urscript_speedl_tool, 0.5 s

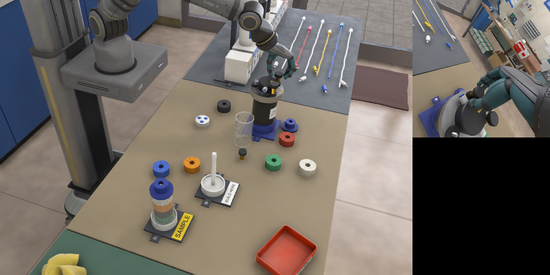R 231 632 1018, -2 100 0, 100 2 -2, 31, tips 12 17 104, 18 61 105, 3 61 105. Base. Camera 830, 1 66 75, 100 -1 0

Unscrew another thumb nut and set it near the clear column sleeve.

speedl(in_tool([-0.001, 0.002, -0.002, 0.00, 0.01, 2.04]), a=5)
rq_move(153)
set_thumb([0.000, 0.002, 0.000])
set_index([0.000, 0.000, 0.000])
set_middle([0.000, 0.000, 0.000])
set_base([0.000, 0.000, 0.000])
